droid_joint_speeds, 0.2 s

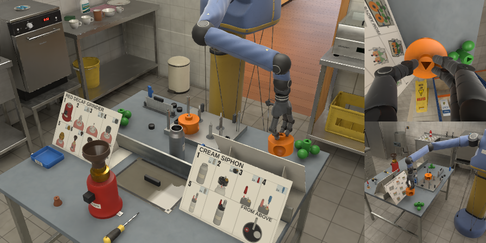R joints 59 62 -62 76 -79 -14 10, 795 -646 205, 12 2 -99, 3 100 2, 31, tips 0 -27 177, 15 26 178, -15 27 178. Torso joints 934. Base. Camera 1576 -1930 1192, -64 55 -54, 65 76 -1

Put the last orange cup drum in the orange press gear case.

[0.20, 0.53, -0.29, 0.69, 0.06, 0.29, 0.51, 0.89, 0.000, 0.000, 0.000, 0.000, 0.000, 0.000, 0.000, 0.000, 0.000, -0.005, 0.000, 0.000, 0.00]
